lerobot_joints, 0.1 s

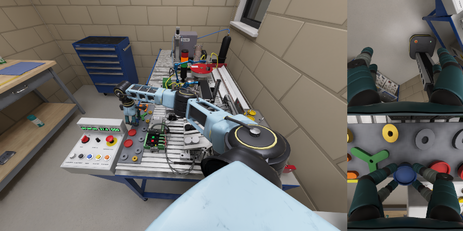R joints 71 28 -71 57 -110 89 76, 600 -226 44, 0 0 -100, -66 75 0, 25, tips 19 -21 130, 19 20 130, -19 21 130, -19 -22 130. L joints 116 73 -86 116 -70 111 -42, 379 301 304, 0 0 -100, 0 -100 0, 112, tips 19 66 131, 19 -66 131, -19 -66 131, -19 66 131. Torso joints 749. Base. Head -46 46. Camera 111 -57 570, 48 -50 -72, -72 -70 0
{"right_j1.pos": 70.6, "right_j2.pos": 27.7, "right_j3.pos": -70.7, "right_j4.pos": 57.1, "right_j5.pos": -109.6, "right_j6.pos": 88.5, "right_j7.pos": 75.7, "right_grip.pos": 23, "right_thumb_x.pos": 18.7, "right_thumb_y.pos": -20.9, "right_thumb_z.pos": 130.2, "right_index_x.pos": 18.6, "right_index_y.pos": 20.5, "right_index_z.pos": 130.4, "right_middle_x.pos": -18.6, "right_middle_y.pos": 21.5, "right_middle_z.pos": 130.4, "right_ring_x.pos": -18.6, "right_ring_y.pos": -21.8, "right_ring_z.pos": 130.4, "left_j1.pos": 115.6, "left_j2.pos": 72.7, "left_j3.pos": -86.4, "left_j4.pos": 116.2, "left_j5.pos": -69.8, "left_j6.pos": 111.3, "left_j7.pos": -42.4, "left_grip.pos": 100, "left_thumb_x.pos": 18.6, "left_thumb_y.pos": 66.1, "left_thumb_z.pos": 131.0, "left_index_x.pos": 18.6, "left_index_y.pos": -66.1, "left_index_z.pos": 131.0, "left_middle_x.pos": -18.6, "left_middle_y.pos": -66.1, "left_middle_z.pos": 131.0, "left_ring_x.pos": -18.6, "left_ring_y.pos": 66.1, "left_ring_z.pos": 131.0, "t1.pos": 749.0, "forward.pos": 0.0, "left.pos": 0.0, "turn_left.pos": 0.0, "pan.pos": -45.8, "tilt.pos": 45.8}

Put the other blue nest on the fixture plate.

{"right_j1.pos": 74.9, "right_j2.pos": 30.0, "right_j3.pos": -69.2, "right_j4.pos": 61.6, "right_j5.pos": -107.7, "right_j6.pos": 94.7, "right_j7.pos": 77.4, "right_grip.pos": 9, "right_thumb_x.pos": 18.4, "right_thumb_y.pos": -11.0, "right_thumb_z.pos": 127.1, "right_index_x.pos": 18.6, "right_index_y.pos": 4.3, "right_index_z.pos": 124.4, "right_middle_x.pos": -18.6, "right_middle_y.pos": 5.2, "right_middle_z.pos": 124.8, "right_ring_x.pos": -18.6, "right_ring_y.pos": -4.8, "right_ring_z.pos": 124.1, "left_j1.pos": 115.6, "left_j2.pos": 72.7, "left_j3.pos": -86.4, "left_j4.pos": 116.2, "left_j5.pos": -69.8, "left_j6.pos": 111.3, "left_j7.pos": -42.4, "left_grip.pos": 100, "left_thumb_x.pos": 18.6, "left_thumb_y.pos": 66.1, "left_thumb_z.pos": 131.0, "left_index_x.pos": 18.6, "left_index_y.pos": -66.1, "left_index_z.pos": 131.0, "left_middle_x.pos": -18.6, "left_middle_y.pos": -66.1, "left_middle_z.pos": 131.0, "left_ring_x.pos": -18.6, "left_ring_y.pos": 66.2, "left_ring_z.pos": 131.0, "t1.pos": 749.1, "forward.pos": 0.0, "left.pos": 0.0, "turn_left.pos": 0.0, "pan.pos": -45.8, "tilt.pos": 45.8}
